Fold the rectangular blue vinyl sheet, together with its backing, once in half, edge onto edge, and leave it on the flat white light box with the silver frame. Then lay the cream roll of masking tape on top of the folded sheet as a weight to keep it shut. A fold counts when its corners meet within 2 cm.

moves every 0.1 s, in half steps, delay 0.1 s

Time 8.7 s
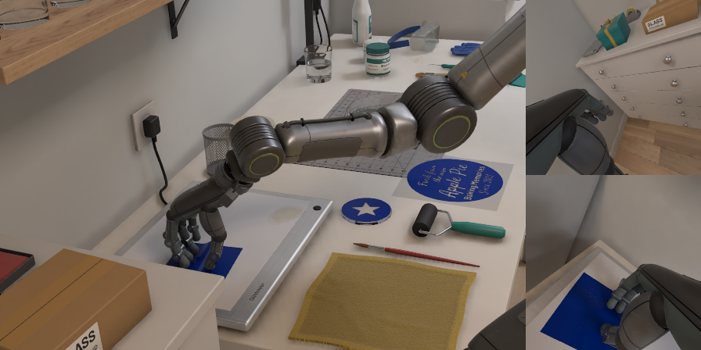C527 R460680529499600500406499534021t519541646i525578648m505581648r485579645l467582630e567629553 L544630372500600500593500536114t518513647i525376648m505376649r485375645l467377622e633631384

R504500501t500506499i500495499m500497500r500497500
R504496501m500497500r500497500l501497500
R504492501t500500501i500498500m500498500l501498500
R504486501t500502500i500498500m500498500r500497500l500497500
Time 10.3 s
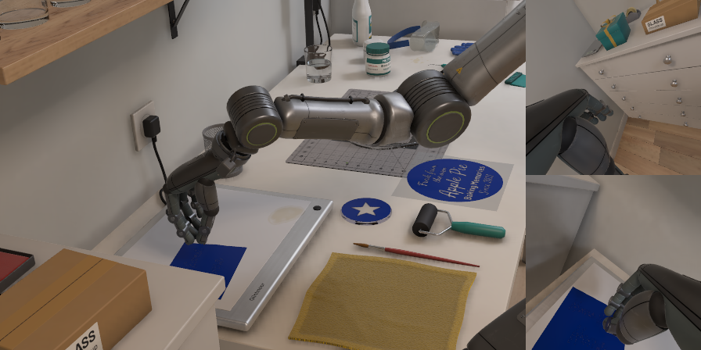C527 R461666529499600500406499535002t518547648i525566649m505567649r485567645l467569630e565626555 L544630372500600500593500536114t518513647i525376648m505376649r485375645l467377622e633631384

hold
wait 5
R504496499
hold
hold
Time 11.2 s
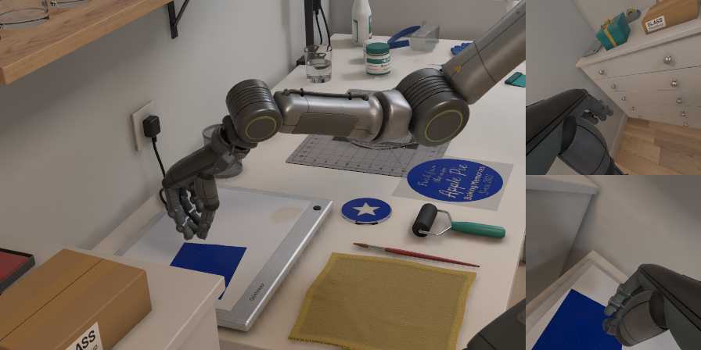C527 R461665529499600500406499535003t518545648i525566650m505566649r485567645l467569630e565626555 L544630372500600500593500536114t518513647i525376648m505376649r485375645l467377622e633631384

hold
R502508498500498500500t500498501i500502500m500502500r500502500l500502500
R504520499500496500500t500495501i500505500m500505500r500505500l500506500
R504528499500492500500t500492500i500508500m500508500r500509500l500508500
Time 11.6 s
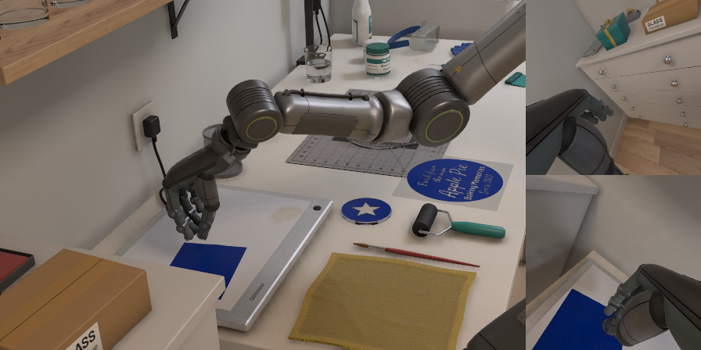C527 R461665528499600500406499534005t518544648i525567650m505567649r485568645l467570630e565626555 L544630372500600500593500536114t518513647i525376648m505376649r485375645l467377622e633631384

R506530499500492500500t500490500i500510500m500510500r500510500l501509500
R504530499500492500500t500488500i500511500m500511500r500510500l501510500
R504532499500492500500t500488500i500512500m500511500r500511500l500511500
R504530499500492500500t500488500i500512500m500512500r500512500l500512500
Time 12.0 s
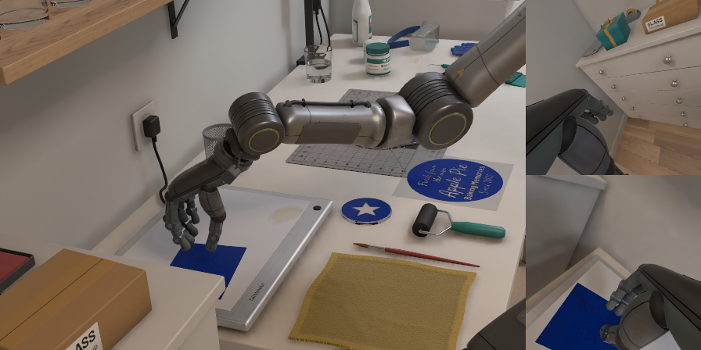C527 R461672528499600500404500529033t518531648i525581650m505581649r485581645l468583630e566628555 L544630372500600500593500536114t518513647i525376648m505376649r485375645l467377622e633631384

R504528499500494500500t500488500i500512500m500511500r500512500l499512500
R504524499t500491500i500509500m500509500r500509500l500510500
R504520499500498502500
R504518499
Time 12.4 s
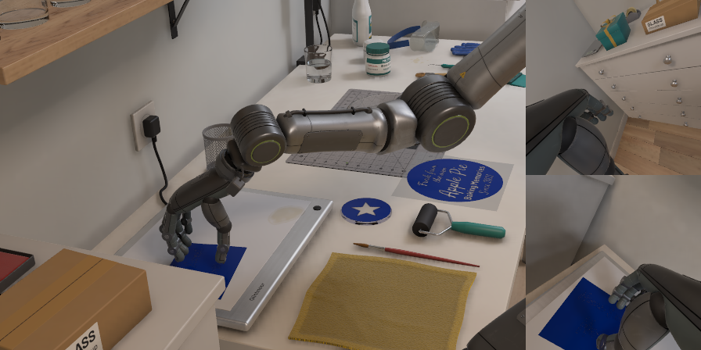C527 R461676528500600500404500526055t518519648i525593650m505592649r485593645l467596630e567629555 L544630372500600500593500536114t518513647i525376648m505376649r485375645l467377622e633631384

R504518501
R502516500
R502516500
hold
